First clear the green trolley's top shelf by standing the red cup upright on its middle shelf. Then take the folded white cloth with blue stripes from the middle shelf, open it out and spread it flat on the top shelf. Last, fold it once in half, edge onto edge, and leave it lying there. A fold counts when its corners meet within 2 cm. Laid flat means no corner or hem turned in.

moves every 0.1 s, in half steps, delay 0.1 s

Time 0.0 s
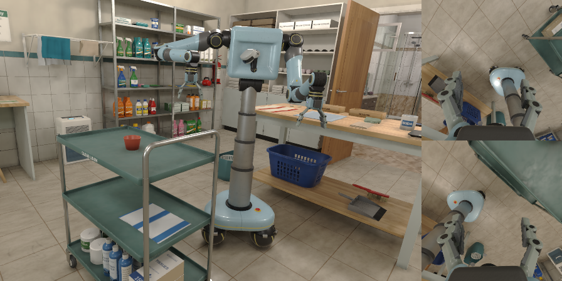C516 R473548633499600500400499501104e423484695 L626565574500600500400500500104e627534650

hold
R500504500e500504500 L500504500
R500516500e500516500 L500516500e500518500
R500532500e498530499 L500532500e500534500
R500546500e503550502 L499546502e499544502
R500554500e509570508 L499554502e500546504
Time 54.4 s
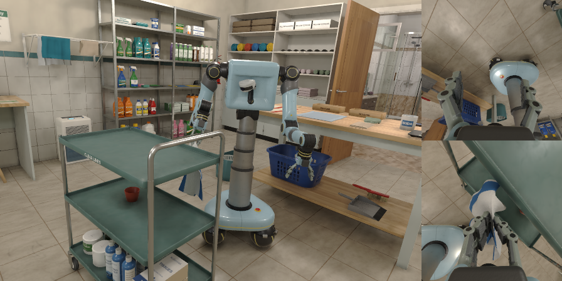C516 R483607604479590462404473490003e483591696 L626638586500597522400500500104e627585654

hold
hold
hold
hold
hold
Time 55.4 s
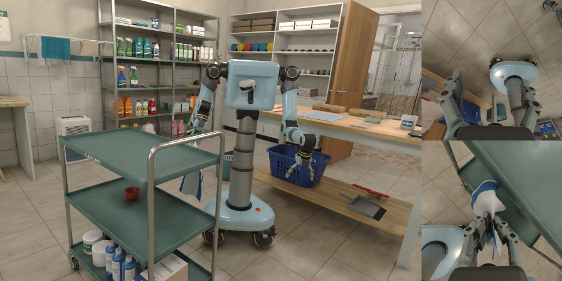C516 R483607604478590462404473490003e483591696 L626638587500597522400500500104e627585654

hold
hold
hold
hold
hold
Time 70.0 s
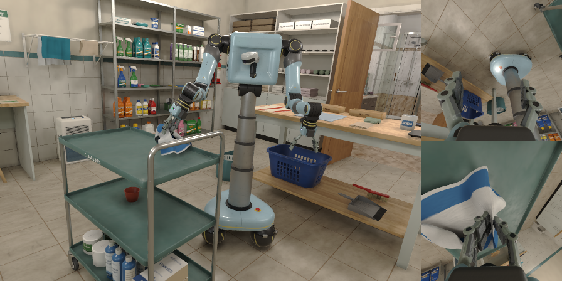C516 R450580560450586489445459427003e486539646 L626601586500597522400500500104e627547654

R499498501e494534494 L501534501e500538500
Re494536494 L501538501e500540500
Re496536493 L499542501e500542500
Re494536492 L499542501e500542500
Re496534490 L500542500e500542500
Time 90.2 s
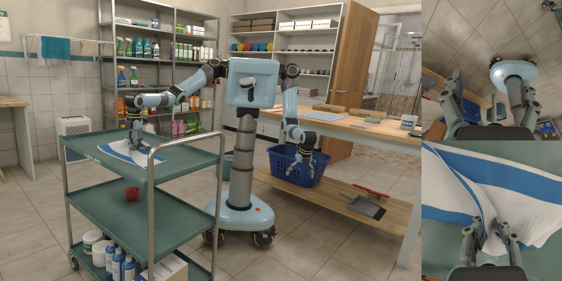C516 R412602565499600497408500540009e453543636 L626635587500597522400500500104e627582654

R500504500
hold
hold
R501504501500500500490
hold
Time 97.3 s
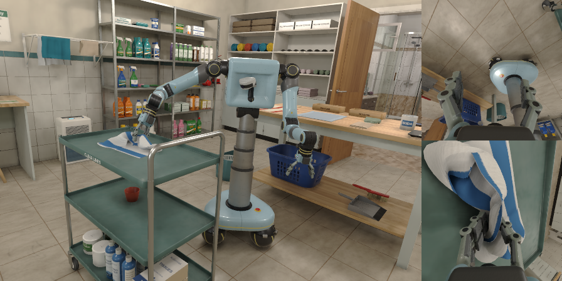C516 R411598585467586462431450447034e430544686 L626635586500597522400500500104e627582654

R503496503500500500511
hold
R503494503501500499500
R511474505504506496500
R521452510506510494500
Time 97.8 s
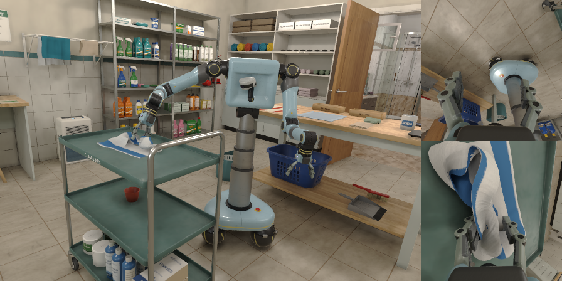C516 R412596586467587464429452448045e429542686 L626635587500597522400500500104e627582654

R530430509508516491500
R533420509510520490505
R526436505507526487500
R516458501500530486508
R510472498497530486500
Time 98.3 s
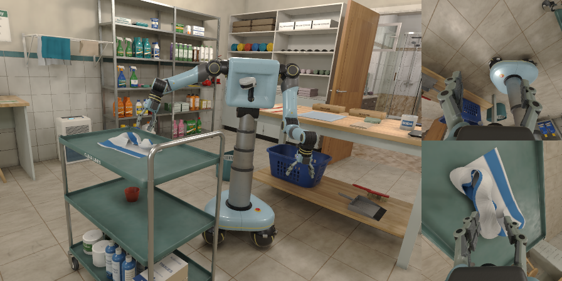C516 R419580587470592474417461459052e427538682 L626635587500597522400500500104e627582654

R508476497497530486505
R507476496497532486500
R506476494496532487505
R506476494496530487500
R506476494497530486505
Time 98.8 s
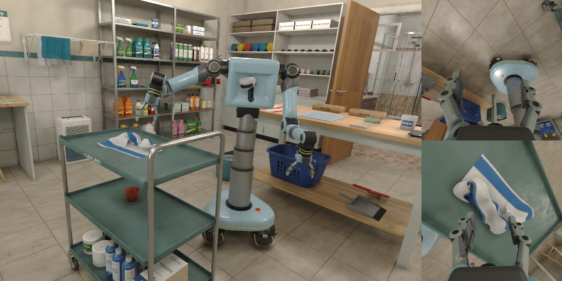C516 R421574586475594478405472487066e429540676 L626635586500597522400500500104e627582654

R506476494497532486500
R506476494496530487505
R506476494497530489500
R506476494497530489503
R506480494497526489500
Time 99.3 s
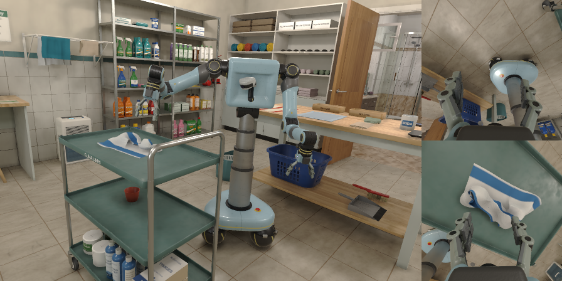C516 R422566584482597481403485519079e432541668 L626635587500597522400500500104e627582654

R504484496497520492500
R501492499499510496500
hold
R500498500500500500500
hold
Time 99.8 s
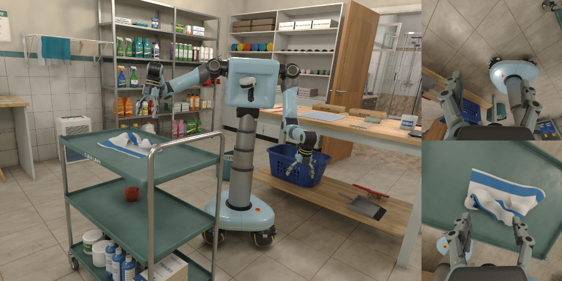C516 R423564584484597482405490528079e432541667 L626635587500597522400500500104e627582654

hold
R501500496501490501500
R501498487503480503500
R501496482503474506500
R500494477504468507497
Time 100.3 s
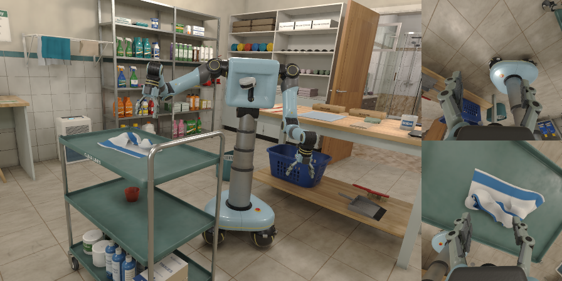C516 R423564581484597482402487516079e434543663 L626635586500597522400500500104e627582654

R501494476506464508500
R501496476506464508500
R501496476506464508500
R501494476504464507500
R501494476504464507500
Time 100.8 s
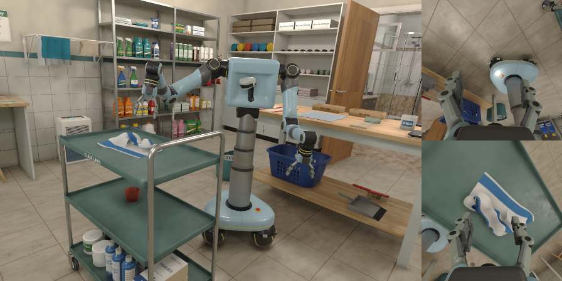C516 R423563574484597482404481481076e440546654 L626635586500597522400500500104e627582654

R501494476506464508496
R500494477506466508500
R500496477506466508496
R501496476504464507500
R501494476504464507500
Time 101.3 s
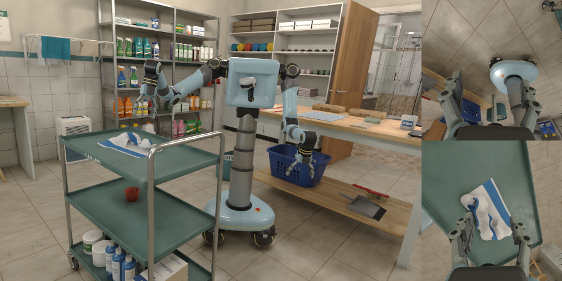C516 R423562568484597482417477449071e446546646 L626635587500597522400500500104e627582654

R501494476506464508500
R501494476506464508500
R501494476504464507500
R500494477504466507496
R500494477504464507500
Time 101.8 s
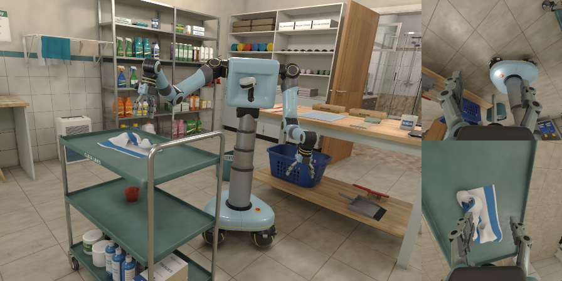C516 R423561561484597482441476423069e451544638 L626635587500597522400500500104e627582654

R501496476506464508500
R501496476506464508500
R501494476504464507500
R501494476504466507500
R500494477504466507497
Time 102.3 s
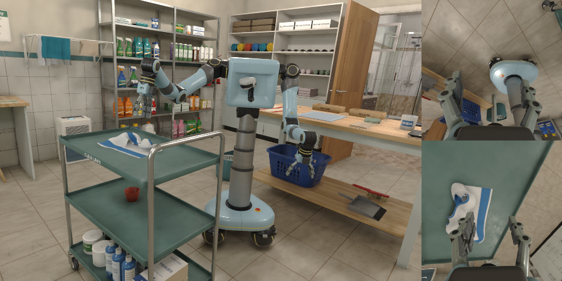C516 R423560554484597482472478407067e455540632 L626635587500597522400500500104e627582654

R501494476504464507500
R501494476506464508496
R500494477506464508500
R502494477504466507500
R501494482503470506500
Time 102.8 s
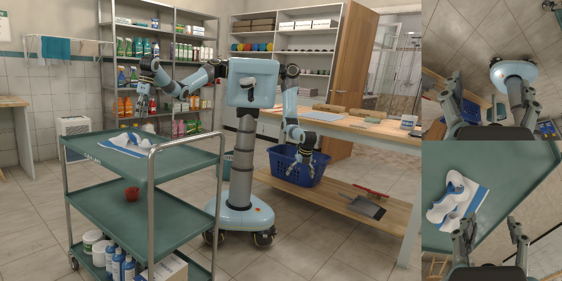C516 R423559548484597482506483402062e459535626 L626635586500597522400500500104e627582654

R500496486503478506500
R500496492501488504500
hold
hold
hold
R500500503
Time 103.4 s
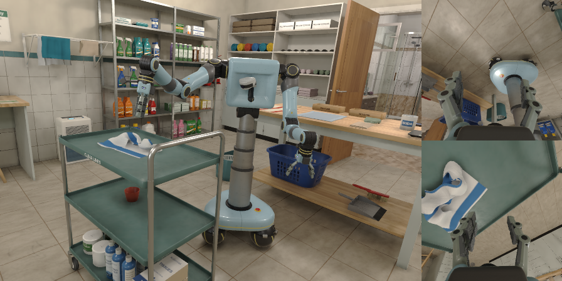C516 R423558546484597482517485403062e461533624 L626635587500597522400500500104e627582654

R501508501e499508501 L500508500e500508500
R500522500e499522499 L499520501e500522500
R500536500e499536499 L500534503e500538500
R500546500e497546500 L501546501e500544500
R500552500e497550500 L501552501e501544499
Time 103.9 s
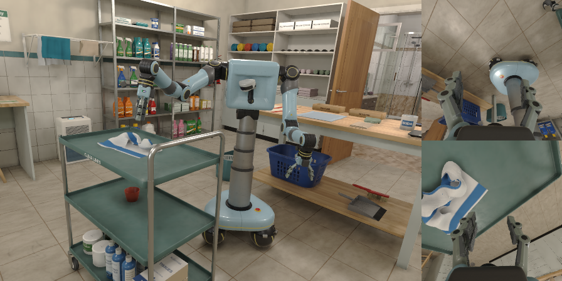C516 R423564546484597482517485403062e460541624 L626641587500597523400500500104e627589654

R501546501e497548500 L500546500e501542499
R501538501e496542499 L499536501e500542500
R499534501e497540497 L499534501500500500500e500540500
R499534501501500499500e496540496 L500536503e501542499
R500538500e497544497 L500540500e501544499
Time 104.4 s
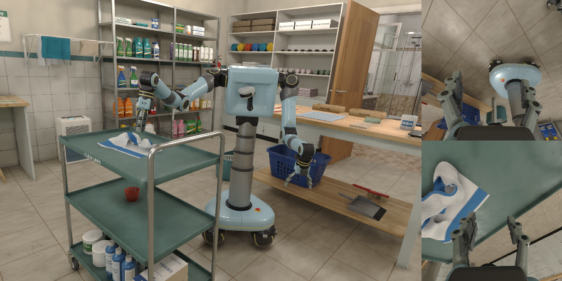C516 R423576546484597482517485403062e459553624 L626653587500597523400500500104e627600654

R501540501500500500500e496548499 L500540500e501544499
R501540501e494548500 L500538500e501544499
R499538501e496546499 L500538500e501544499
R499538501e494546497 L500538500e501544499
R500532500e494544497 L501534499e501544499
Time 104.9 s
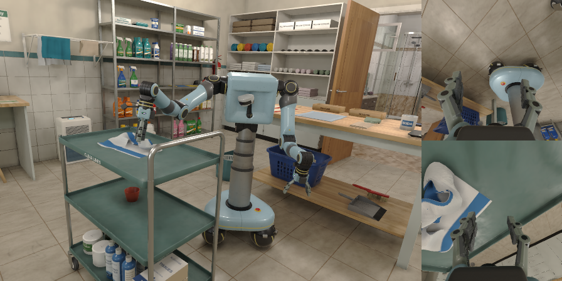C516 R423587546484597482517485403062e458566624 L626664587500597523400500500104e627612654

R501522501e494540494 L501522499e500544497
hold
L499500499
hold
hold
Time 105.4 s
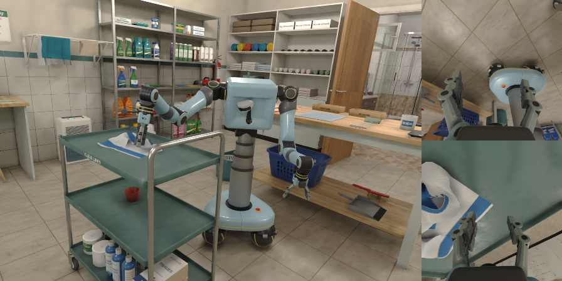C516 R423591546484597482517485403062e457571623 L626668586500597522400500500104e627618653

R500502500
R500500500
R501508501504500496500
R501522501510498493500
R501534501517496488500
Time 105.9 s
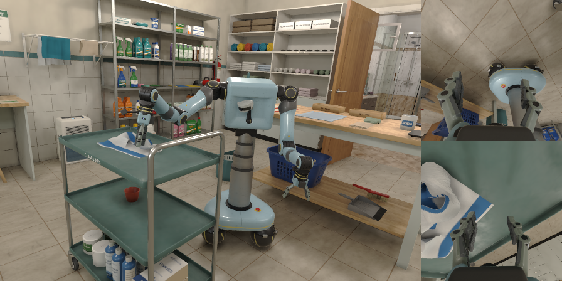C516 R423593546486598484517487402062e458569622 L626668586500597523400500500104e627618654

R503540503522496486500
R504540504520498488500
R504536504514498494500
R503530503508500497500
R500522500
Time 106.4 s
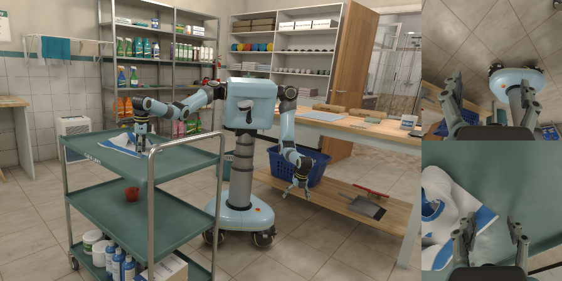C516 R424603546496600500519501402062e462561616 L626668586500597523400500500104e627618654

R500512500501500501500
hold
hold
R497504506500500500487
R497504511500500500474
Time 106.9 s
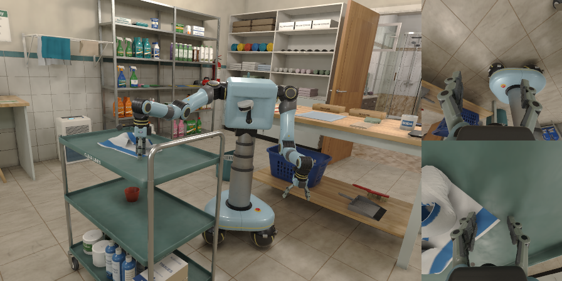C516 R424605547496600502519503402062e462561616 L626668587500597523400500500104e627618654

R496502516501500501500
R496502518501500501468
R496504516
R497506514503500500490
R497506514501500499490
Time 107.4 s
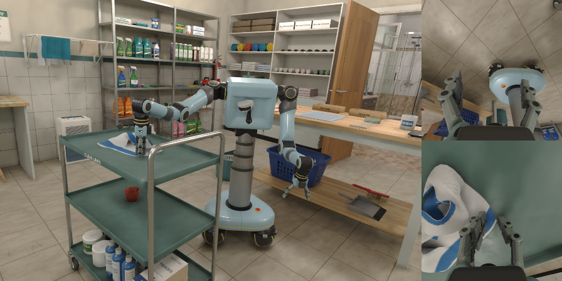C516 R423605550496600503519504402023e460565618 L626668587500597523400500500104e627618654

R497506517500500500490
R497506517500500500492
R497506514500500500495
R497506509
hold
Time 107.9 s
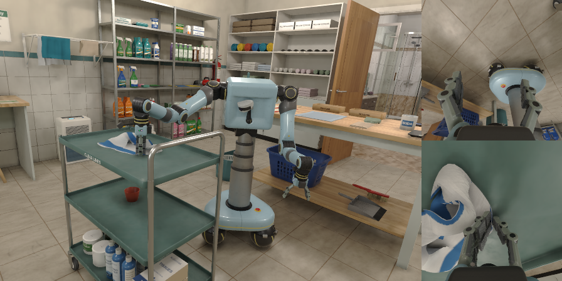C516 R423605553496600503519504402003e458568621 L626668586500597523400500500104e627618654

R500506503
R500506503
L500498500
R500498503 L500492500
R499488501e500484503 L501482499e501484501
R499472501e503464503 L501470499e501466501
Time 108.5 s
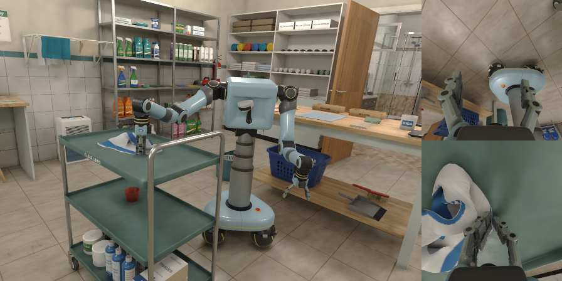C516 R423604554496600503519504402003e458567622 L626667586500597523400500500104e627617653

R501456501e503452503 L500458500499500501500e501454501
R501450501e504448501 L499452501e500454503
R500446500e503446500 L500448500e500454500
R500452500e503448500 L500452500e500456500
R500458500e504452501 L500458500e499458501
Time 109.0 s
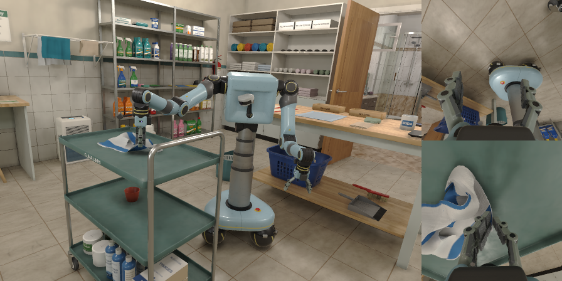C516 R423592554496600503519504402003e459553622 L626654586499598522400499500104e627604653

R500462500e503456503 L500464500e499458501
R500464500e503456503 L500464500e499458501
R501460501e503454503 L500462503e499458501
R501460501e503454503 L500462503e500458503
R500460500e503452503 L501460501e499458501
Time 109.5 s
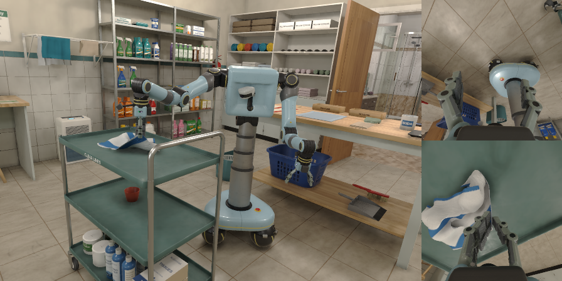C516 R423581554496600503519504402003e460540622 L626644586499598522400499500104e627593654

R500462500e501454501 L500462500e499458501
R500462500e501454501 L500462500e499458501
R500462500e501454501 L500462503e499458501
R500462500e501454501 L501462501e499458501
R501460501e501456501 L500462500e500458500
